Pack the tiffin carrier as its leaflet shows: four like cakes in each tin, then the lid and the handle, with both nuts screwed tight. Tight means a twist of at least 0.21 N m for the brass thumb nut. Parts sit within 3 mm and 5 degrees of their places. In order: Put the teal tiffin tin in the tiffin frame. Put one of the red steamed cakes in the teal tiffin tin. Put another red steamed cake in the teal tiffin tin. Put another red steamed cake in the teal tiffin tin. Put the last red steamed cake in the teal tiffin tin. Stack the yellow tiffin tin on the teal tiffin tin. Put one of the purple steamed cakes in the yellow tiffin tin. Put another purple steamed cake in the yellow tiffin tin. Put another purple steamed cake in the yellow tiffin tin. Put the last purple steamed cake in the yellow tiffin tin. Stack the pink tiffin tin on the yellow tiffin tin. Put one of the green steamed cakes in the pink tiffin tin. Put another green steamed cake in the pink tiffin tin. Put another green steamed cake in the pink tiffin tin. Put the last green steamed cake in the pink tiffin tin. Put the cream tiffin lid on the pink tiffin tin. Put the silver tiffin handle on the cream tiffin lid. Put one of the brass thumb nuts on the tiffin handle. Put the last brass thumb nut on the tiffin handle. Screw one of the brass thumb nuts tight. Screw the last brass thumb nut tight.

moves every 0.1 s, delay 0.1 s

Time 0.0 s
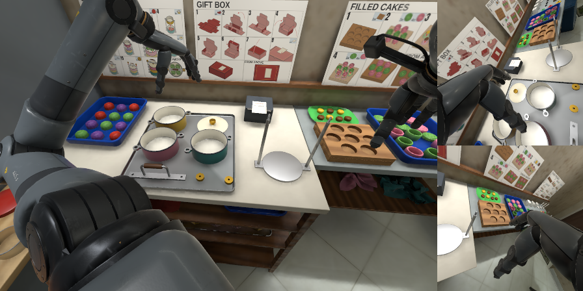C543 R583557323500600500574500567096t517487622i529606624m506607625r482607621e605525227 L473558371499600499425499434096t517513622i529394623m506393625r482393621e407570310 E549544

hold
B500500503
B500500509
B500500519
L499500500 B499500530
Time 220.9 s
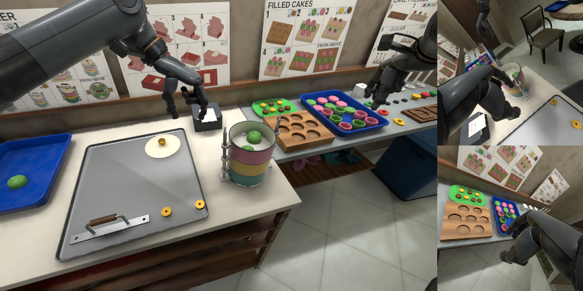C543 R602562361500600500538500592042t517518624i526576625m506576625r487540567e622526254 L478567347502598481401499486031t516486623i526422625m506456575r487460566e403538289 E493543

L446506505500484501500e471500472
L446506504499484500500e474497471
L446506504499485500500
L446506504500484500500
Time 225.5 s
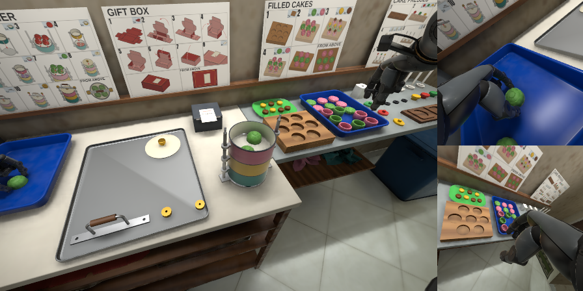C543 R602562361500600500538500592042t517518624i526576625m506576625r487540567e622526254 L337623336520598498504497400027t517484623i526426625m506456573r487460565e374549244 E493543

L508467501i500504500m500500497r500500497
L526465504500501500500t500496499m500500497
L543470507500502500500i500505499r500499498
L550476508500503500500
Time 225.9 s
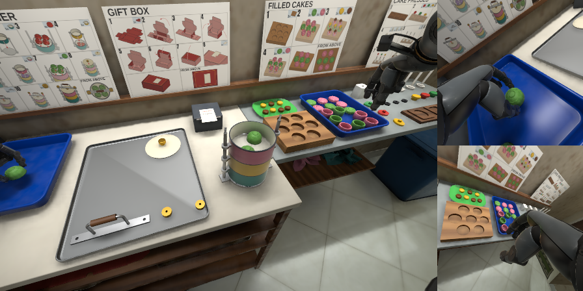C543 R602562361500600500538499592042t517518624i526576625m506576625r487540567e622526254 L347610338520598498503497400025t517482623i526426625m506456569r487459561e374540237 E493543

L551477509500503500500
L551477509500503500500
L550477508500503500500
L550477508500503500500
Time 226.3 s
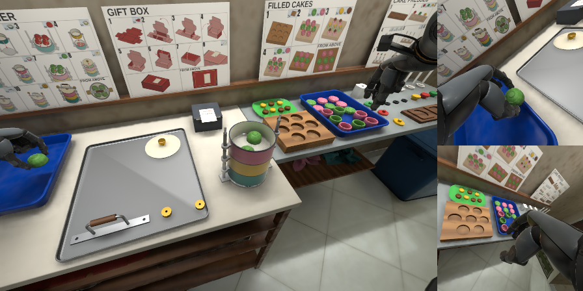C543 R602562361500600500538500592042t517518624i526576625m506576625r487540567e622526254 L369600341519598497499497400025t516482623i526426625m506456569r487459561e375535233 E493543

L550478509500503499500
L550477509500503499500
L551478508500503500500
L551477508e501497508
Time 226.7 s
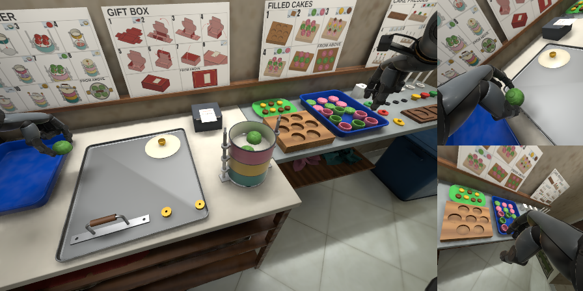C543 R602562361500600500538500592042t517518624i526576625m506576625r487540567e622526253 L388591345519598496495497400024t516482623i526426625m506456569r487459561e375534233 E493543

L551478508500503499500e502496513
L550477509500503499500e502499517
L551478509500503499500e501504518
L551479507500503500500t501496500m500500499e502504521
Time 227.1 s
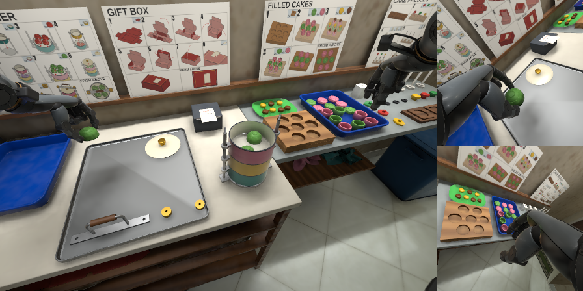C543 R602562361500600500538499592042t517518624i526576625m506576625r487540567e622526254 L410582349519598496491497400024t516482623i526426625m506456569r487459561e376533238 E493543

L551480506500503500500
L553481505501503500500
L553484503500503500500
L554487501500503499500
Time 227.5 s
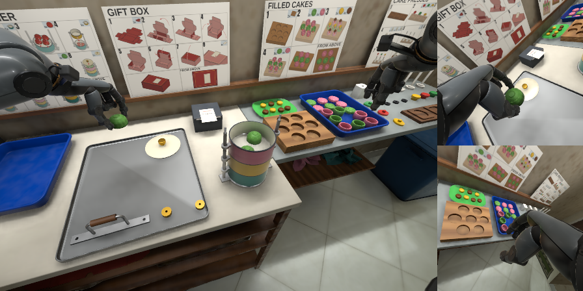C543 R602562361500600500538499592042t517518624i526576625m506576625r487540567e622526254 L433573352519598495487497401024t517481623i526426625m506456568r487459561e377535249 E493543

L554489500500502499500
L554491498500503500500e513500530
L555493497501503500500e516499531
L555494496501503500500e518499531
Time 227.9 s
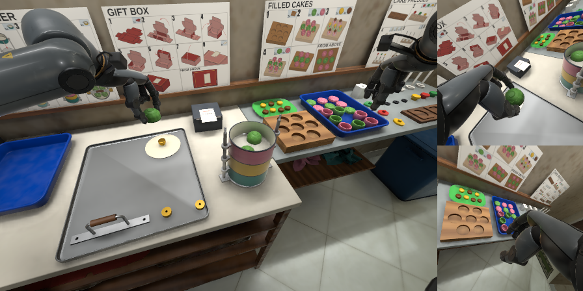C543 R602562361500600500538499592042t517518624i526576625m506576625r487540567e622526253 L457569352519598494482497402024t517481623i526426625m506456568r487459561e382536262 E493543

L556494496500503500500e522498533
L555494497500503499500e525496532
L554494497500503499500e529496532
L555493496500503500500
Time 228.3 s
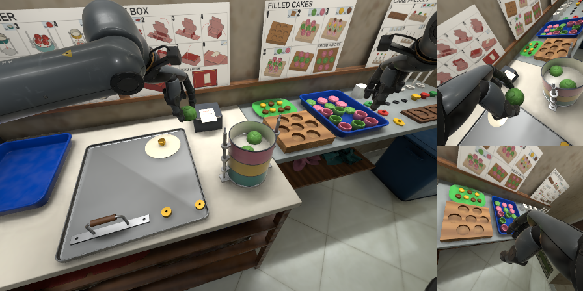C543 R602562361500600500538499592042t517518624i526576625m506576625r487540567e622526253 L484566350519598493478497403024t517481623i526426625m506456568r487459561e394535280 E493543

L556493496500503500500
L556494496500503499500
L554494496501502499500
L554495495501503500500
